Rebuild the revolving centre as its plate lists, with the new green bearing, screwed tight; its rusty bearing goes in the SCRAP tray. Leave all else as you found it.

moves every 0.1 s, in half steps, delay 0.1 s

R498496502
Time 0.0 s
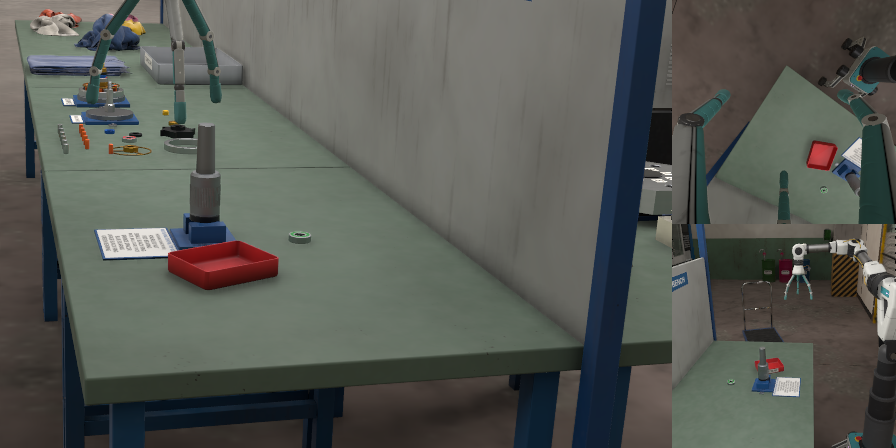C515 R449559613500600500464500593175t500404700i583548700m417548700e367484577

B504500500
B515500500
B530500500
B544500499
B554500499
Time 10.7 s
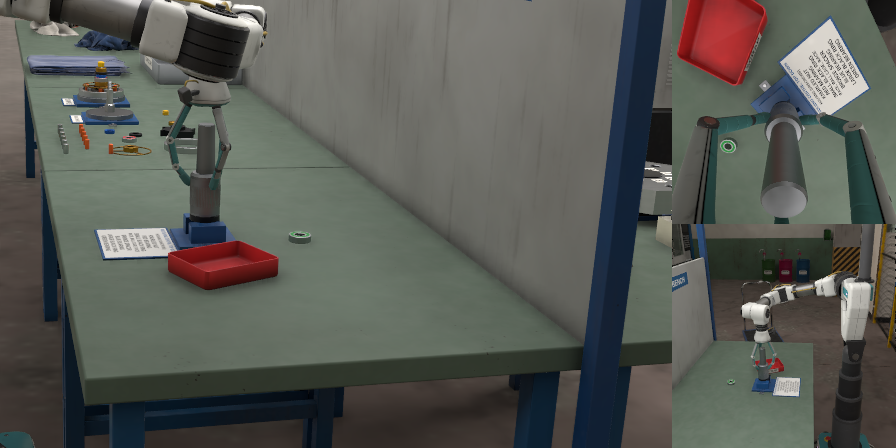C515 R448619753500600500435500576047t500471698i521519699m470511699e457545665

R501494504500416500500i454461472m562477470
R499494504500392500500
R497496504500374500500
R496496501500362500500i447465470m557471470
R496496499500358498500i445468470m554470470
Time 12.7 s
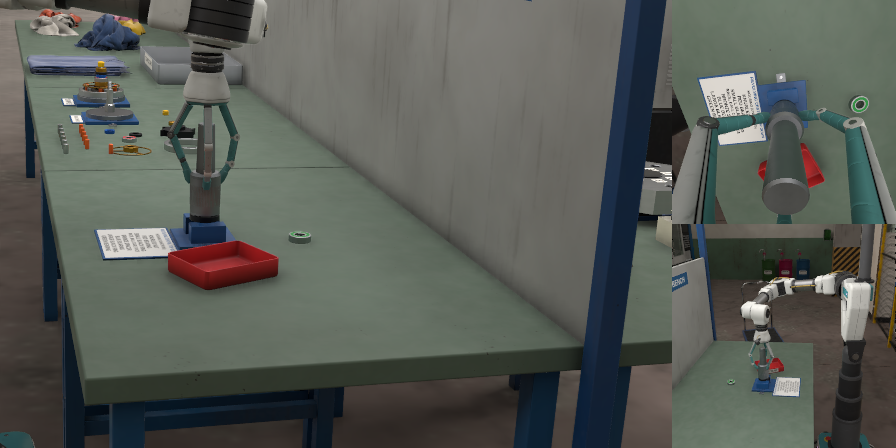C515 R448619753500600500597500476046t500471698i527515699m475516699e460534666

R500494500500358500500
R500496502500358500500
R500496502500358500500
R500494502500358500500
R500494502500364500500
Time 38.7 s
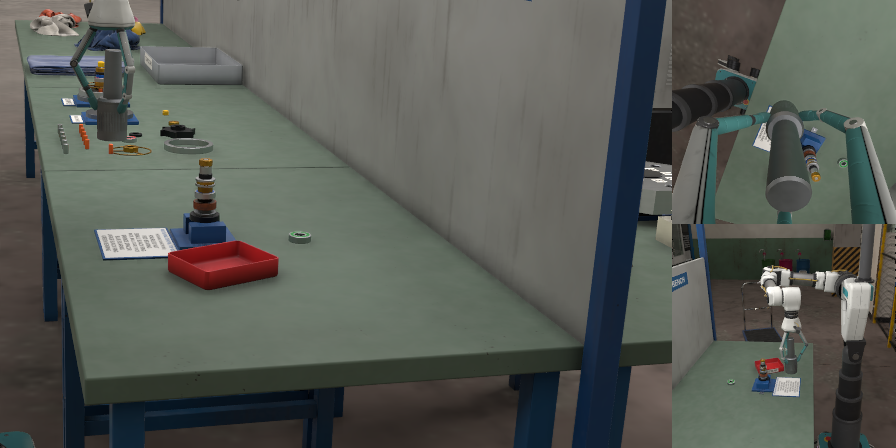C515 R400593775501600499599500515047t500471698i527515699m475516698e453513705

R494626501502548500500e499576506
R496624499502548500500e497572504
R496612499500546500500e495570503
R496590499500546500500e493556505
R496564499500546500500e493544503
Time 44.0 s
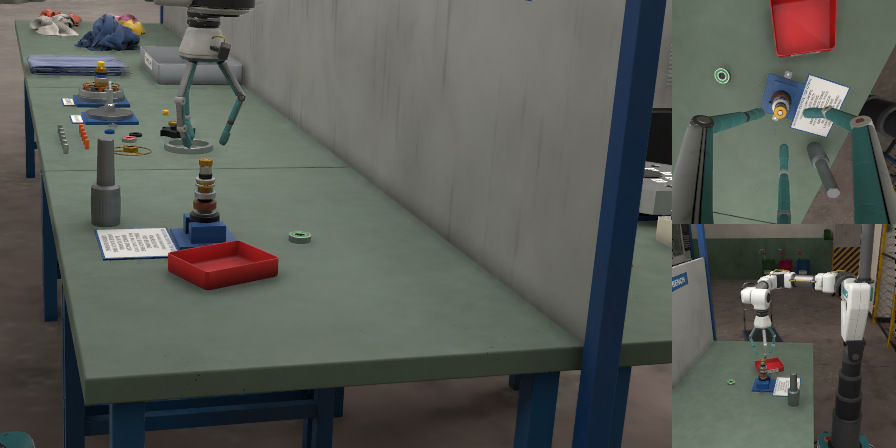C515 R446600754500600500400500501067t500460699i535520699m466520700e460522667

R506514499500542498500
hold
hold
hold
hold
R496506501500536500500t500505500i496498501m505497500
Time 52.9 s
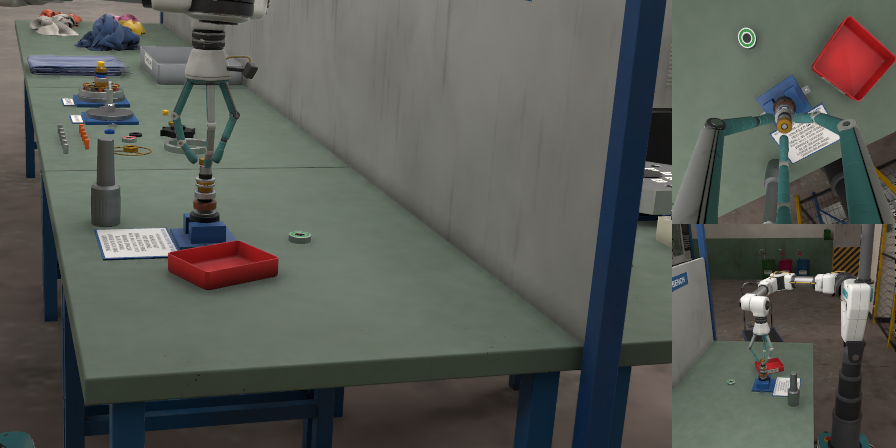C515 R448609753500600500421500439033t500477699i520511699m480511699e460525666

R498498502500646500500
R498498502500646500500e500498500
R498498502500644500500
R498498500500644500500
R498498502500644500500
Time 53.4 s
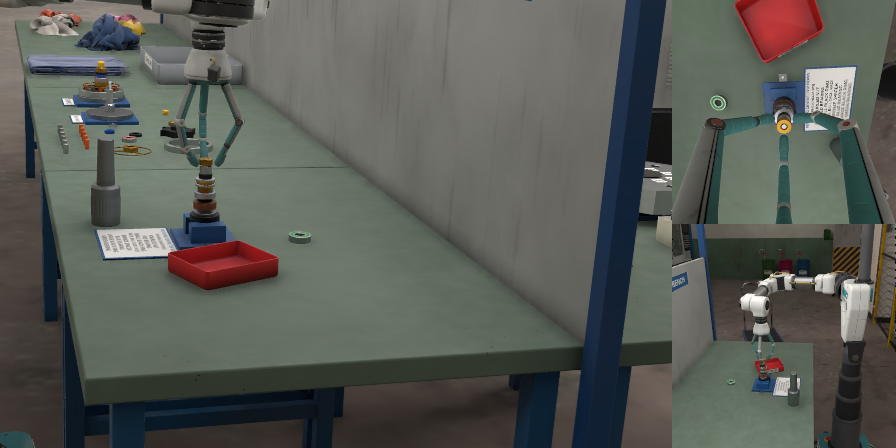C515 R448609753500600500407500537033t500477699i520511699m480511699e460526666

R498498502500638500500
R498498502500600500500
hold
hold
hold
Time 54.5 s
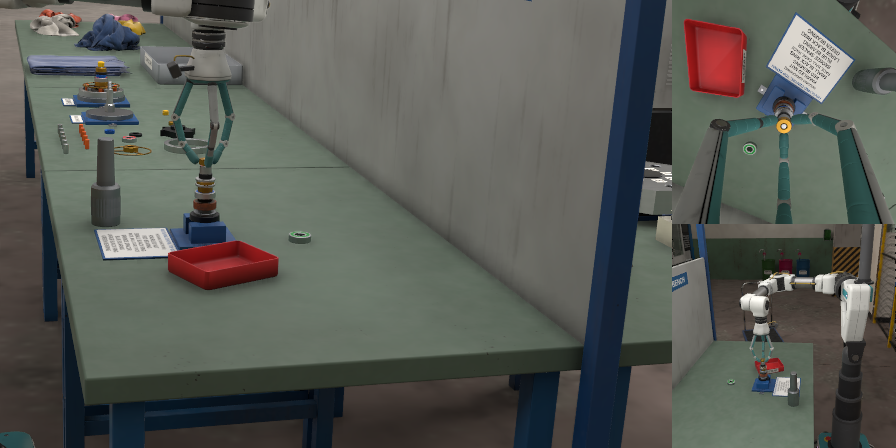C515 R448609753500600500466500594022t500483700i516509699m486508700e460527666

R496498501500462500500i496498500m500500499
R498498502500436500500t500501499i499499499m502499499
R498498500500404500500t500507498i493496497m509496497
R498498500500380500500t500511497i489493495m514493495
R498496502500366500500e500490500
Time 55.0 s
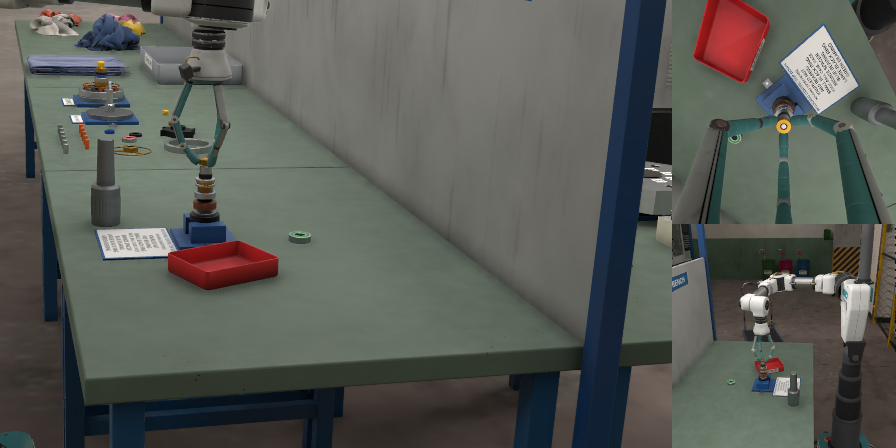C515 R448609753500600500438500579020t500483699i514509699m486508699e460527666

R498496502500358498500t500510497i487492495m515492495
R498496502500356498500t500511497i486491495m516491494
R496496501500354498500t500512496i484490494m518490493
R498496502500356500500
R498496502500356500500
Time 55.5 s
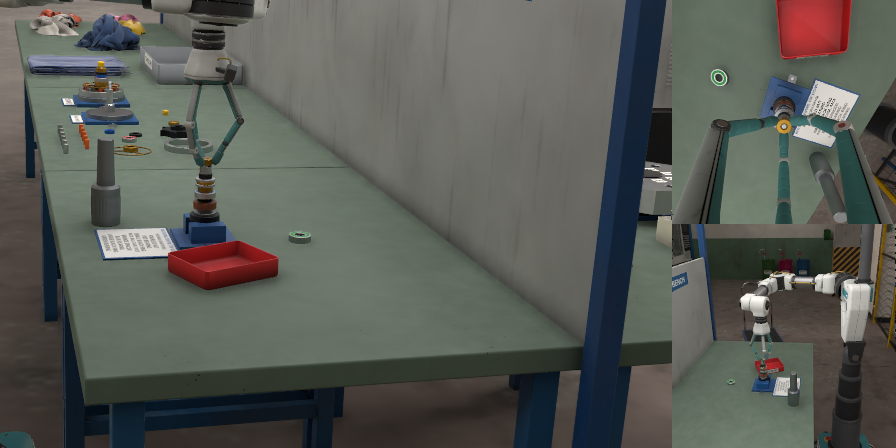C515 R448609753500600500402500480018t500484699i513508699m487507699e460525666

R498496502500356500500
R498496502500354498500e500490500
R498496502500354498500
R498496502500354498500
R498496502500354500500
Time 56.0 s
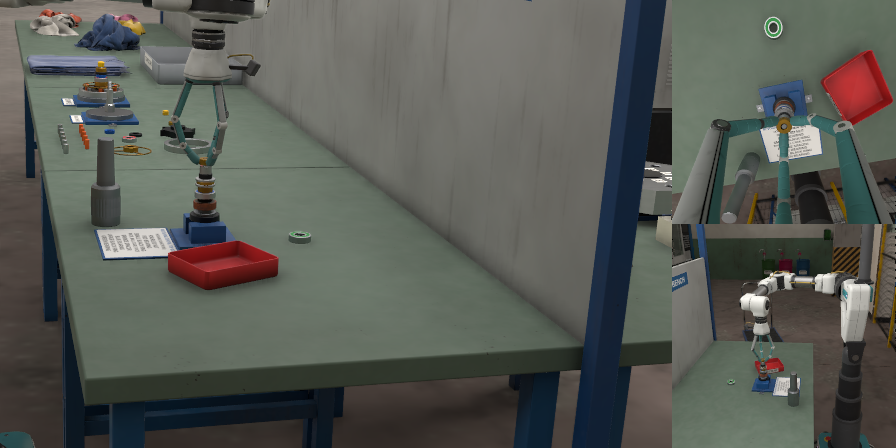C515 R448609753500600500468500405018t500485698i513509699m487508699e460525666

R498496502500356500500
R498496502500356500500
R498496502500356500500
R498496502500354500500e500492500
R498496502500354500500
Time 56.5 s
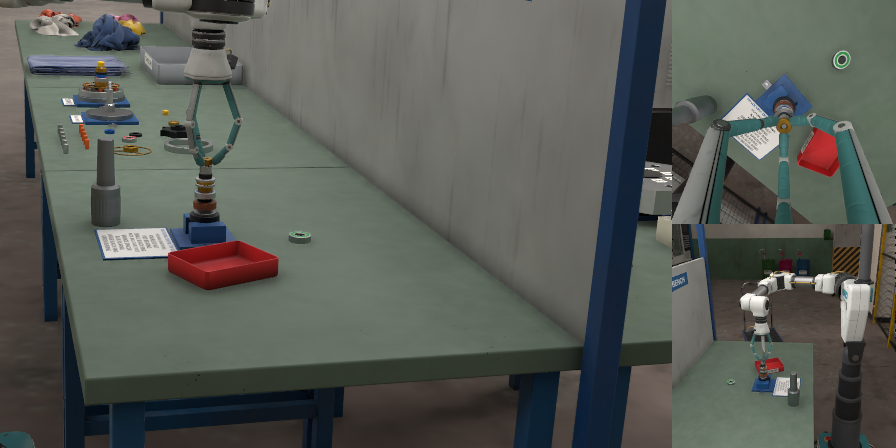C515 R448609753500600500565500424018t500485699i513509699m487507699e460525666

R498496502500354500500
R498496502500356500500
R498496502500356500500m519491493
R498496502500356500500
R496496501500354500500e499498494
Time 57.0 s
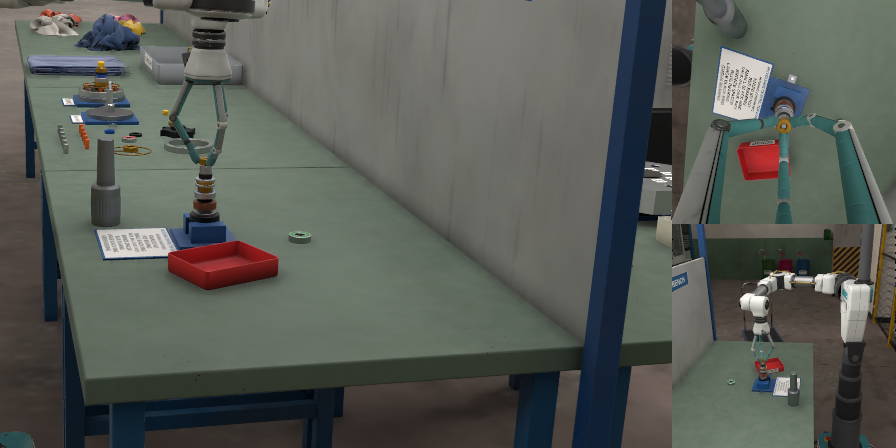C515 R448609753500600500600500508018t500484699i513508699m487507699e461524667

R496496501500354500500
R498496502500354500500
R496498501500362500500
R496496501500402500500
R496496501500446500500
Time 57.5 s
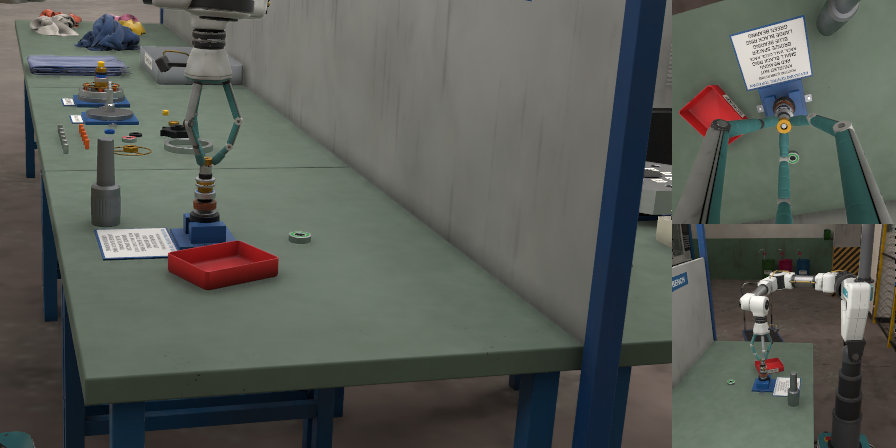C515 R448609753500600500536500593018t500485699i513508699m487508699e460524667

hold
hold
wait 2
Rt500506498i492495497m509496497
R498498502500504500500t500499500i500500501m501500500
R498498502500508500500i501500500m499500500
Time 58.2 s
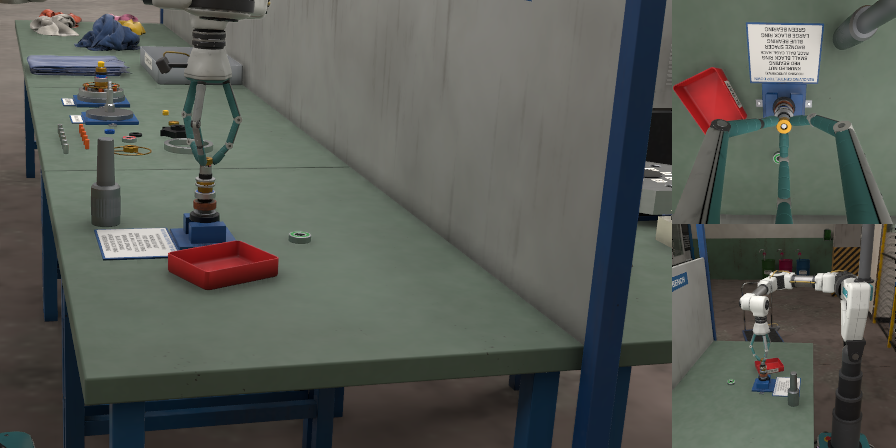C515 R448609753500600500522500598019t500484699i513509699m486508699e460524666

R498498502500516500500t500499500i501501500m499501500
R498498502500538498500t500499500i502501500m499501500
R498498500500564498500t500498500i502502500m498501500e500496498
R496498499500596500500t500495500i504502500m495503500
R496498499500620500500
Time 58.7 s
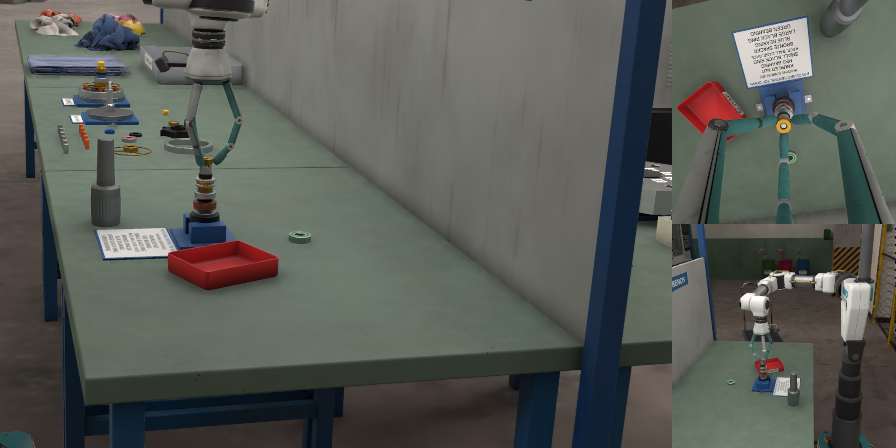C515 R448609753500600500546500589026t500481699i517510700m484509700e460524666

R498496502500636500500i503501500
R500496502500642500500
R498498502500644500500t500500501e500498500
R498498502500644500500
R498498502500644500500
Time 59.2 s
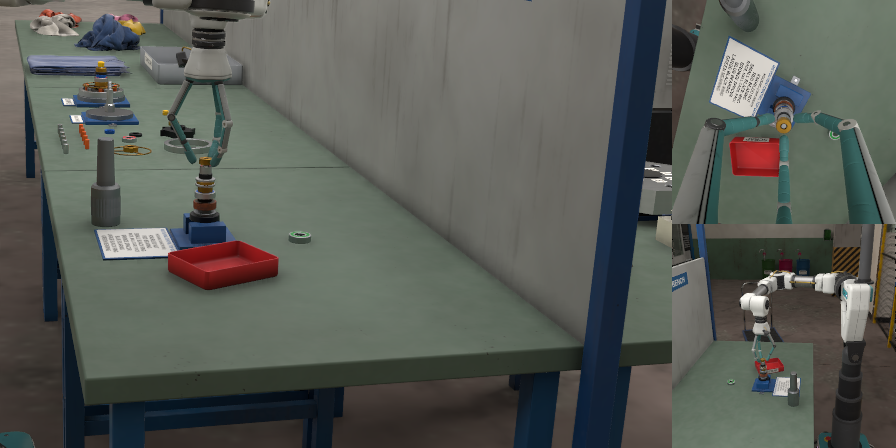C515 R448609753500600500599500512034t500477700i520512700m480512700e460524666

R498498502500644500500
R498498502500646500500
R498498500500646500500
R498498500500646500500
R496498499500644498500
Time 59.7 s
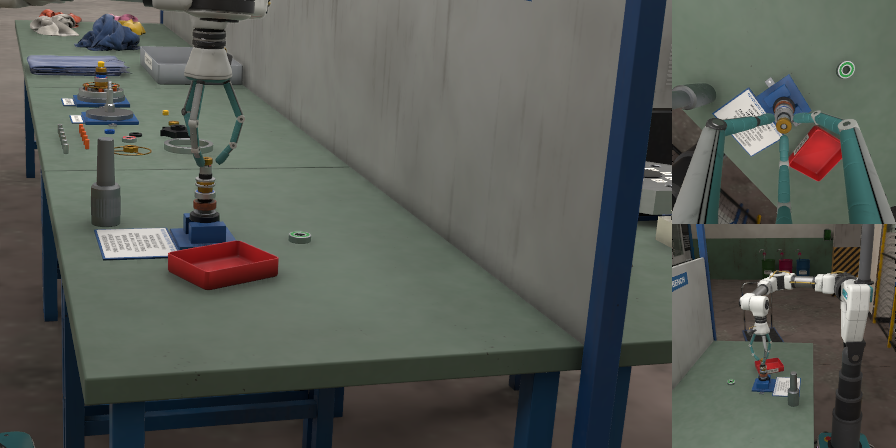C515 R448609753500600500569500427034t500477700i520512700m480512700e461524666

R496498501500644498500e499500496
R496498501500644500500
R497498504500646500500
R498500502500646500500
R498498502500644500500e501502496
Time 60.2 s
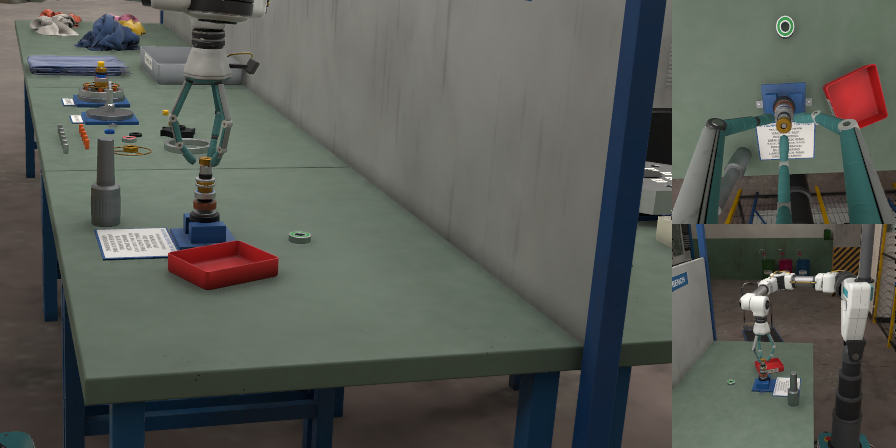C515 R448609753500600500462500408034t500477700i520512700m480512700e460525666

R498498502500644500500
R496498501500644500500
R498496502500646500500
R498498502500646500500
R498498500500646500500e500498500
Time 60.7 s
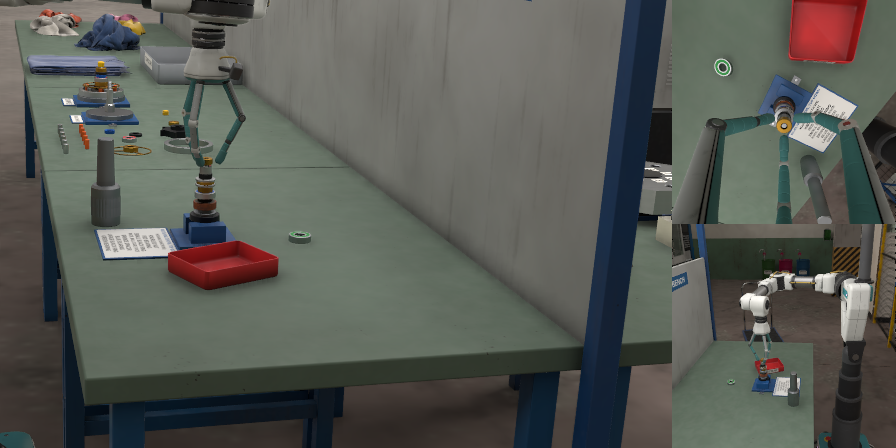C515 R448608753500600500401500486034t500477700i520512700m480512700e460525666

R498498500500644500500
R498498500500644500500
R498498502500644500500
R498498502500638500500
R498498502500600500500
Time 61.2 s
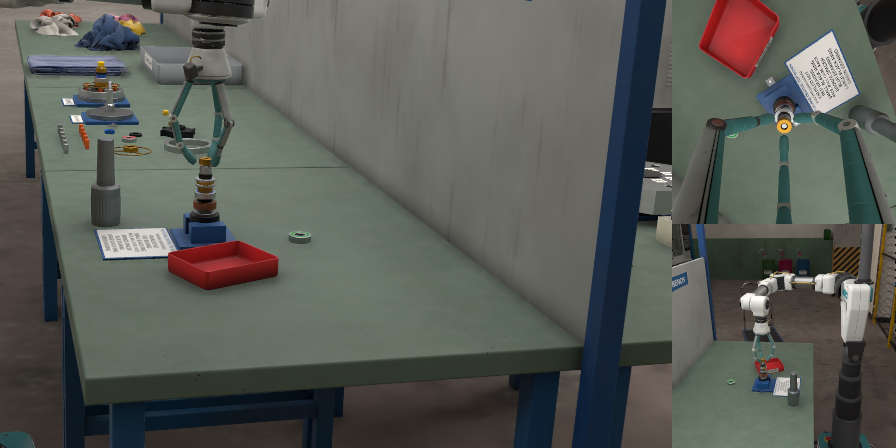C515 R448609753500600500438500578034t500477700i520512700m480512700e460526666

hold
R496498501500520500500
hold
hold
hold
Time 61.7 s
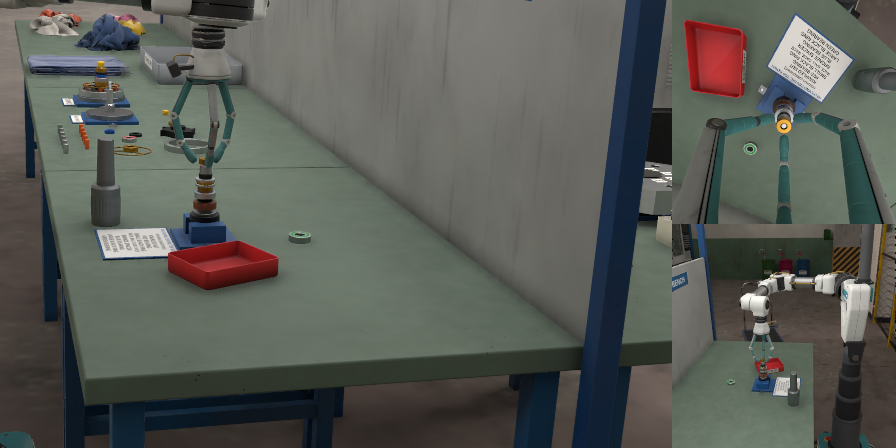C515 R448609753500600500467500595034t500477700i520512700m480512700e460526666

Rt500506500i495497500m505497500
R498498500500496500500i491495500m509495500
R498498500500492500500t500506500i496497500m505497500
R498498500500484500500t500505500i496497500m504497500
R498498502498462500500t500505498i494496497m506496497
R498498502498436500500t500510496i487492495m513492495
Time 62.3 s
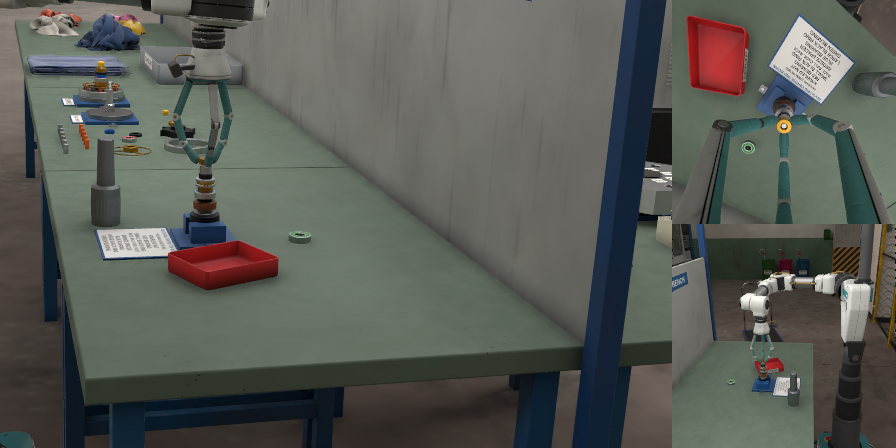C515 R448608753500600500462500592020t500484700i514509700m485508700e460526666

R498498502500404500500t500514494i482489492m519489492
R498496502500380500500m518490493e500490498
R498496502500364500500t500513496
R498496502500358500500t500512496
R496496501500356500500
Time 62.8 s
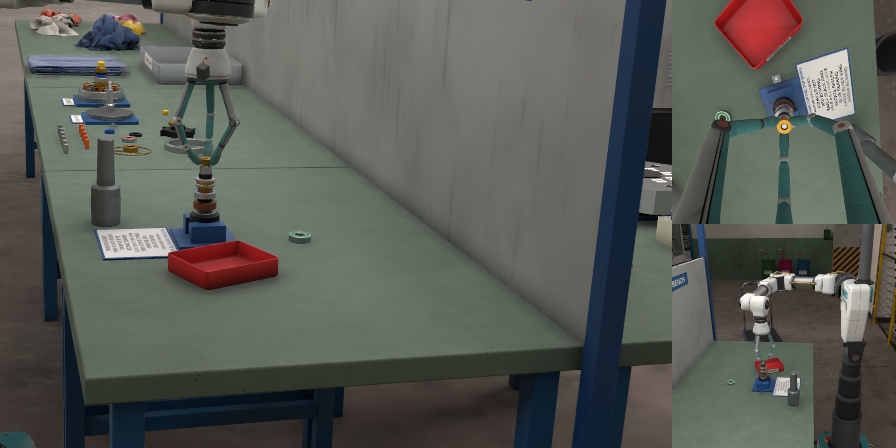C515 R448609753500600500413500550018t500485699i513508699m487508699e460525666

R496496501500356500500
R496496501500356500500
R498496502500356500500
R498496502500354500500e500494498
R498496502500354500500
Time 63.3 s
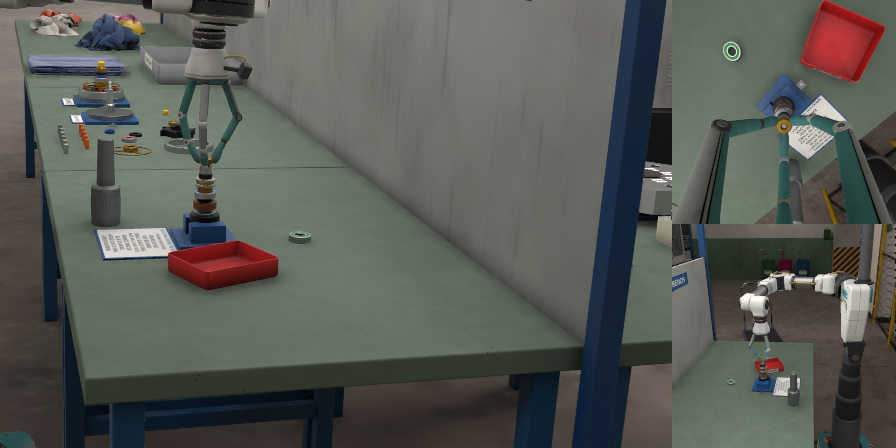C515 R448609753500600500418500443018t500485699i513508699m487508699e460525666

R496496501500354498500i483490493m518491492
R498496502500356500500
R498496500500356500500
R498496500500356500500e499496492
R498496500500354500500
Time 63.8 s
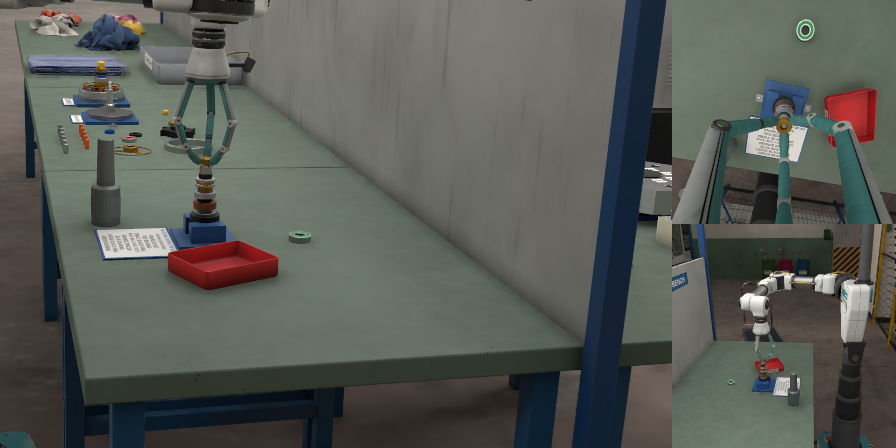C515 R448609753500600500508500400018t500485699i513508699m487508699e461525667

R498496502500354500500
R498496502500354500500
R498496502500356500500
R498496502500356500500
R498496502500356500500e500492498
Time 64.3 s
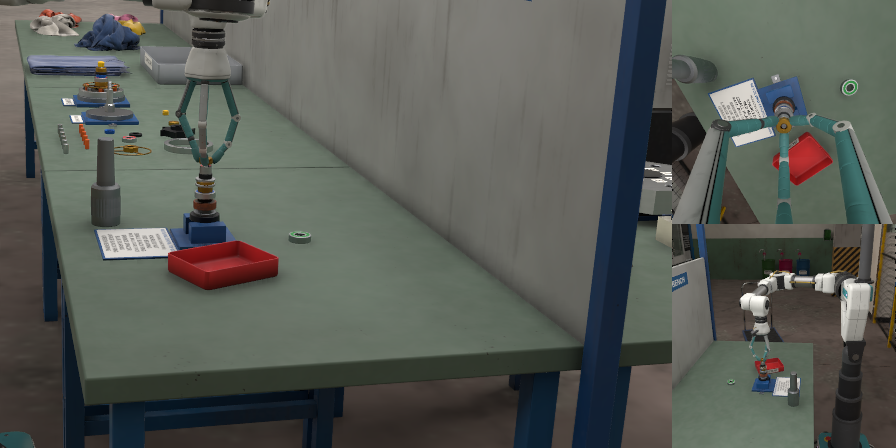C515 R448608753500600500590500457018t500485699i513508699m487508699e460524667

R498494502500354500500
R498494502500354500500
R498492502500354500500
R498490502500354500500
R498490502500356500500
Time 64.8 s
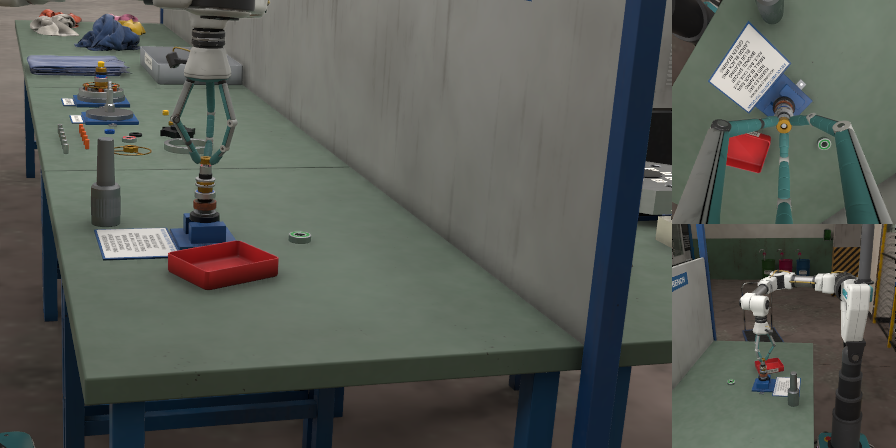C515 R448608753500600500582500557018t500485699i513508699m487508699e460523666

R498488502500364500500
R498492500498402500500
R498496500498446500500
hold
R496498501500494500500i482491493m518491493
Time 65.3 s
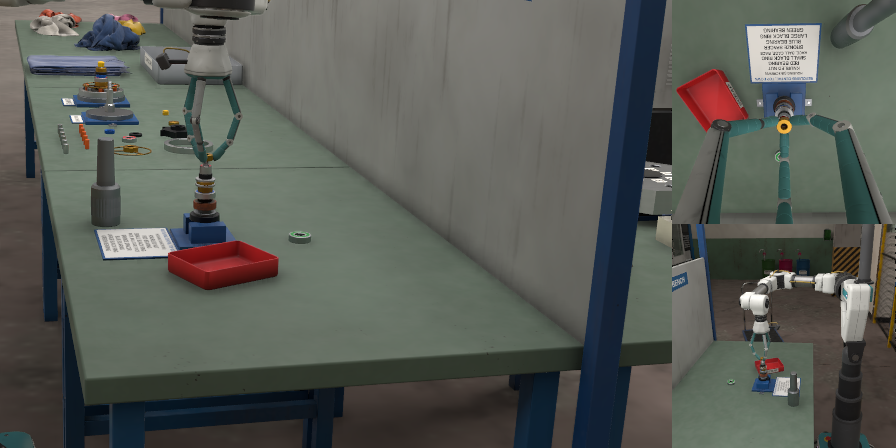C515 R448607753500600500523500597018t500485699i514508699m487508699e460523666

hold
hold
hold
R495478505500512500500e500484500
R490458515500522500500
R473452546500530500500
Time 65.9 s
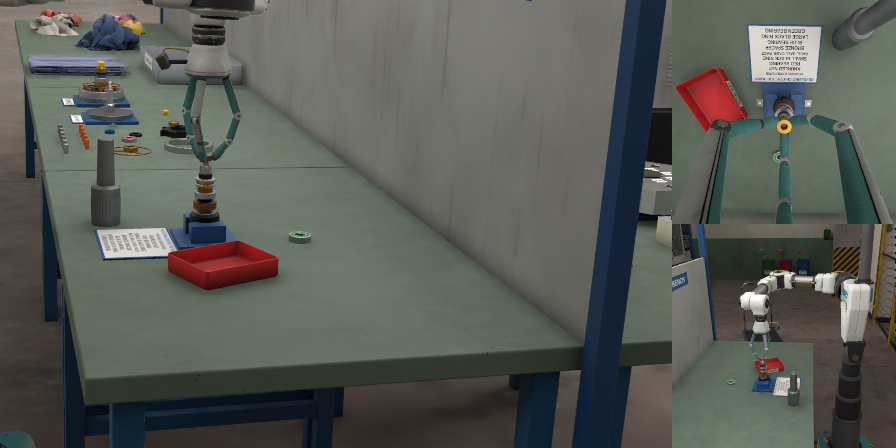C515 R448607753500600500523500597018t500485699i514508699m487508699e460523666

R453466580500534500500
R439486608500534500500
R433508619500534500500
R436540614500534500500i481492493m517491493
R445570597500534498500
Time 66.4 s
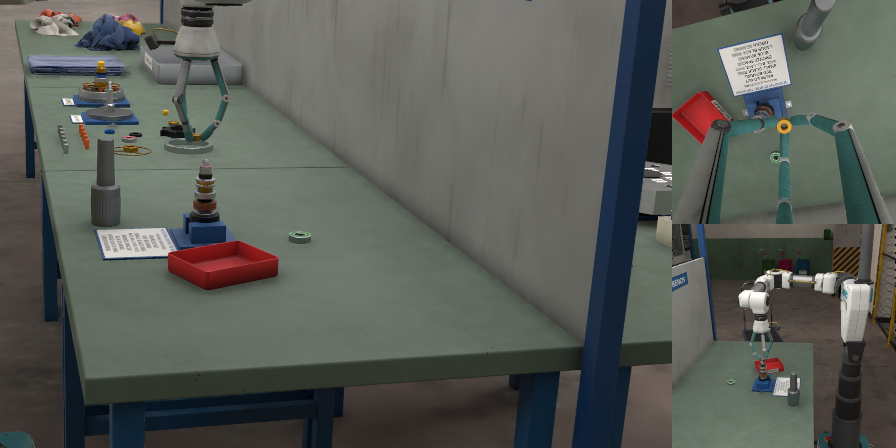C515 R440601769500600500545500589018t500485699i514508699m487508699e459520683

R459602569500536498500
R475622543502534498500
R487634518502534500500
R493634507502534500500
R496622501502534500500
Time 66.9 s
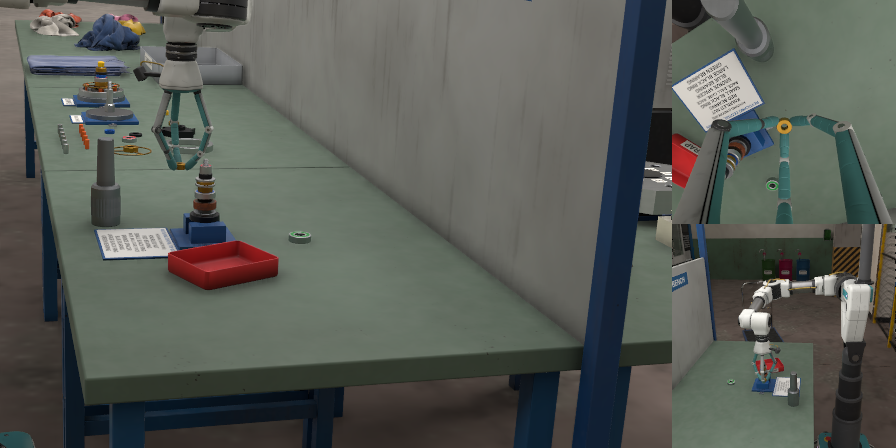C515 R432622783500600499566500576018t500485699i513509699m487508699e455532699

R498602500500534498500
R498576500500534498500
R498554500500532498500
R498532500502524500500
hold
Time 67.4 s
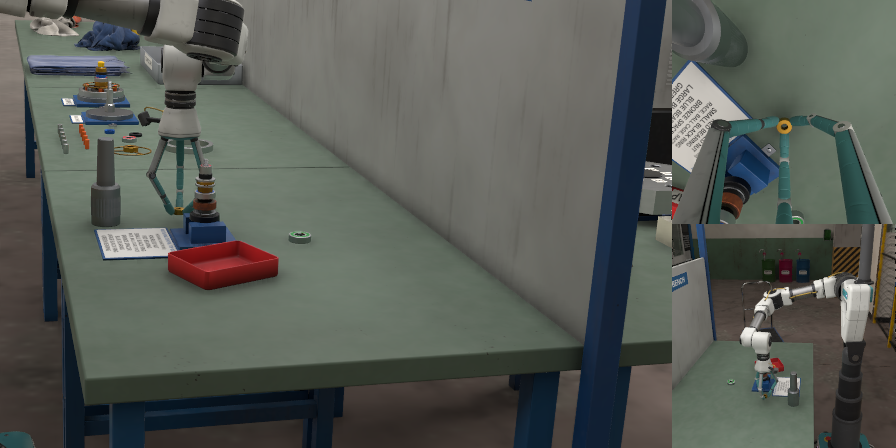C515 R432642783500600499582500557018t500485699i513509699m487508699e453544701

hold
R498498502t500511497i482490493
hold
hold
hold
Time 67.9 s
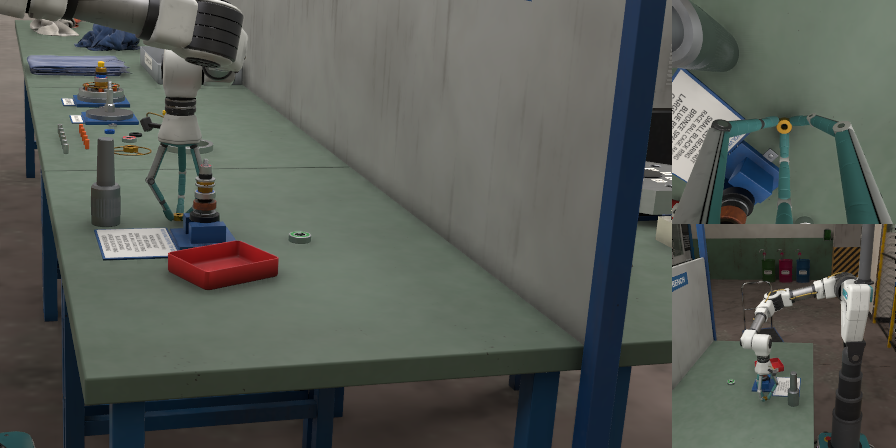C515 R432644783500600500585500552018t500485699i513509699m487508699e453545700

hold
R498502502
R498506502
R498508500
R498510500
R498510500
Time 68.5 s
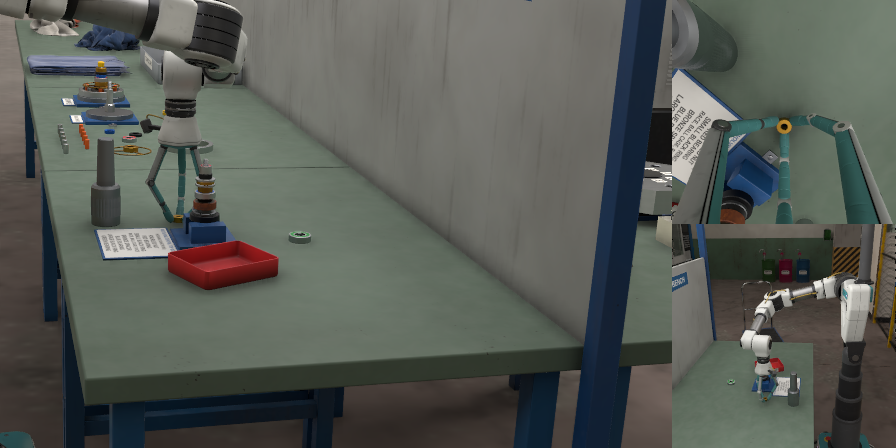C515 R432646783500600500585500552018t500485699i513508699m487508699e452546701

R498510502
R498498502
hold
hold
hold
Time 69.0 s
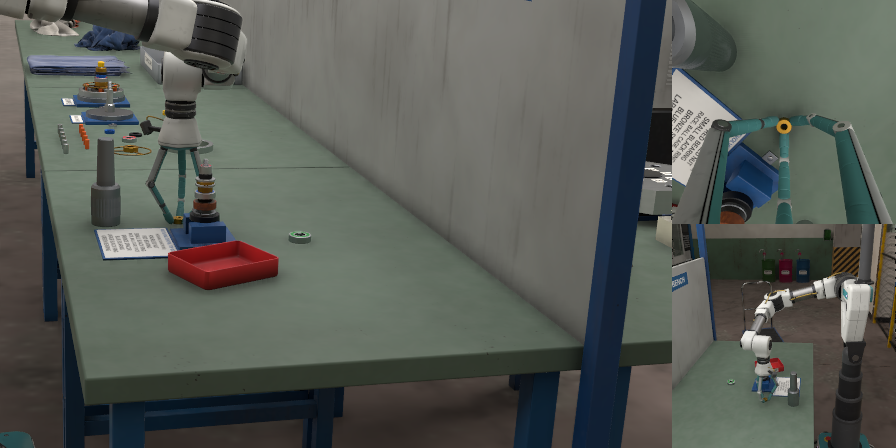C515 R432646783500600500585500552018t500485699i513508699m487508699e452546701

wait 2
Rt500509498i486493495m514494496
R498498500498502498500t500503499i495498498m505498498
Rt500499500i501500500m499500500
R498498502500502500500t500499500i501501500m499500500
R498496502500504500500t500498500i501501500m499501500
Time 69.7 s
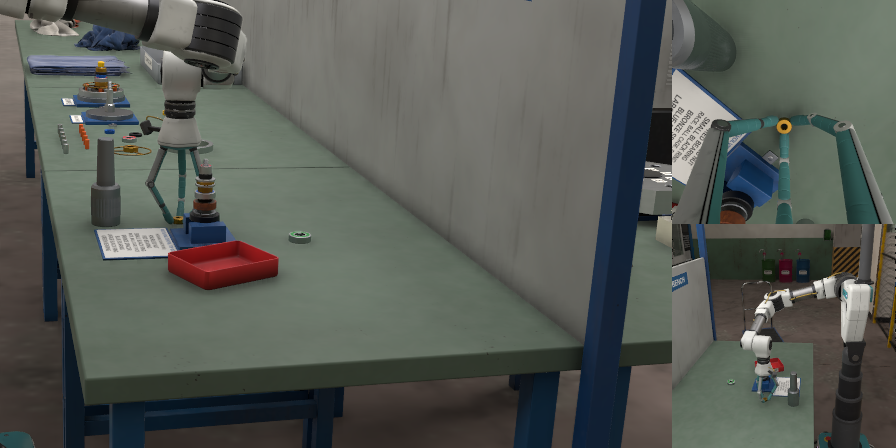C515 R432646783500600500586500552021t500483699i514509699m485509699e452546701

R498494502500506500500t500498500i502501500m498501500
R498478502500518500500t500494500i505503500m495503500
R496456501500530500500
R498424500500540500500t500496500i504502500
R498398500500544500500i502500500m498501500
